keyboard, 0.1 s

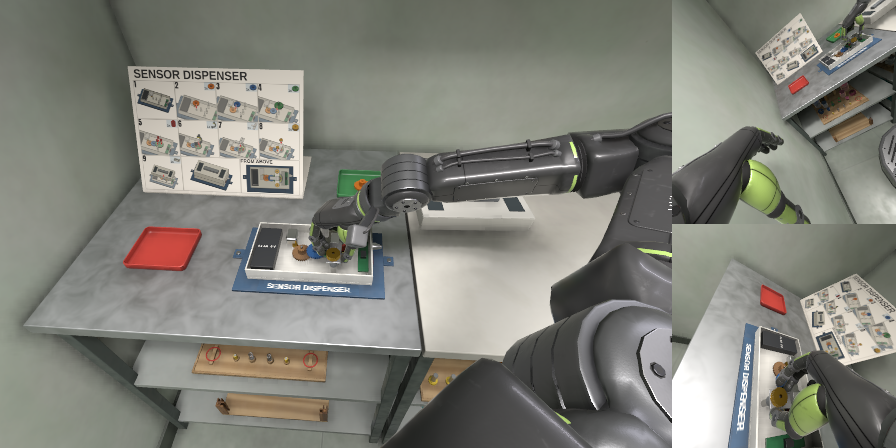R -4 473 398, -1 100 0, -85 -1 52, 30, tips 15 24 124, 24 69 126, 6 69 126, -10 41 65, -22 40 58. L -480 275 -124, 0 100 0, 7 0 -100, 96, tips 15 12 123, 21 -106 124, 4 -106 125, -13 -107 122, -28 -104 102. Base. Head -36 45. Camera 1350, 0 71 71, 100 0 0

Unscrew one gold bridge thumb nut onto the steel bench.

R> e9 x1 little 0 -1 1
